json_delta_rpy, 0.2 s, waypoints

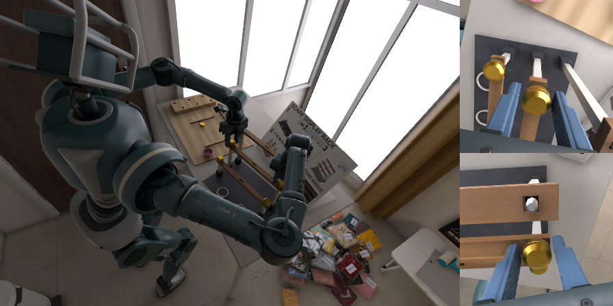R 418 -403 190, 0 0 -100, 8 -100 0, 37. L 444 -135 191, -1 0 -100, 99 -15 -1, 36. Base. Camera -88 -546 869, 53 41 -74, 68 -73 8

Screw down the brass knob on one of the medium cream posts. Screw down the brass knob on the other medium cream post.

{"right": {"position": {"x": -0.2, "y": -0.3, "z": -0.3}, "rotation": {"roll": 0.0, "pitch": 0.0, "yaw": 27.2}}, "left": {"position": {"x": 0.1, "y": 0.2, "z": 0.0}, "rotation": {"roll": 0.2, "pitch": -0.2, "yaw": 27.2}}, "base": {"forward": 0.2, "left": 0.1, "turn_left": 0.0}}
